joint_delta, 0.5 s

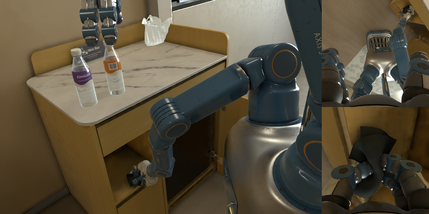R joints -13 108 -43 84 -142 34 -139, 510 -299 402, 55 -46 -70, 42 -56 71, 5, tips 0 -13 112, 14 15 115, -19 14 115. L joints -50 24 -26 63 -9 103 113, 444 56 1149, 0 0 -100, -1 -100 0, 115, tips 0 72 116, 15 -71 117, -15 -71 117. Torso joints 17. Camera 331 531 1247, 6 -86 -51, -100 -3 -8

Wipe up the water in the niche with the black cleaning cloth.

R531506474452504477489495t500509494i501490494m504491494 L501503500496501501499500
